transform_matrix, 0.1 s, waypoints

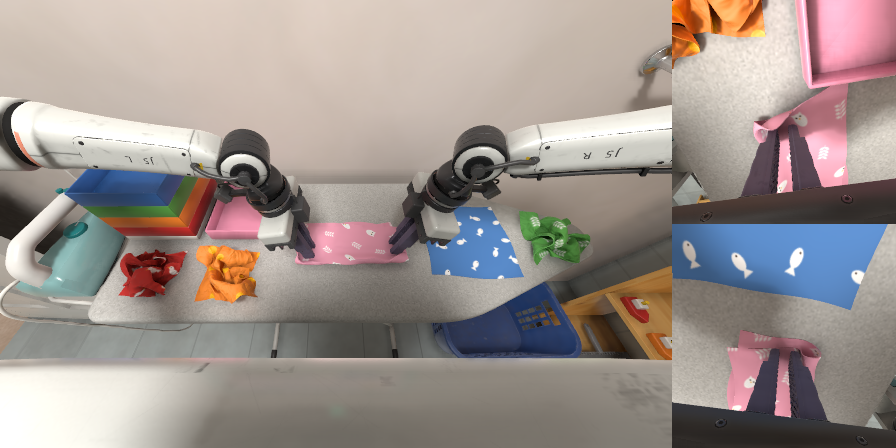R 397 -138 896, 1 22 -98, -100 0 -1, 13. L 387 62 896, 0 -23 -97, 100 -1 1, 13. Base. Head 0 55. Camera 141 0 1345, 58 0 -82, 0 -100 0
right matrix: 0.001 -1.000 0.011 0.397 -0.975 0.001 0.220 -0.138 -0.220 -0.011 -0.975 0.896; gripper: 0.013
left matrix: 0.011 1.000 0.002 0.387 0.974 -0.011 -0.228 0.062 -0.228 0.005 -0.974 0.896; gripper: 0.013
base: 0.000 0.000 0.000
head: 0.001 0.959

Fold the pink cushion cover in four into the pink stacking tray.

right matrix: 0.007 -1.000 0.003 0.398 -0.979 -0.006 0.203 -0.142 -0.203 -0.004 -0.979 0.896
left matrix: 0.001 1.000 -0.003 0.386 0.978 -0.001 -0.207 0.069 -0.207 -0.003 -0.978 0.895
head: -0.001 0.958
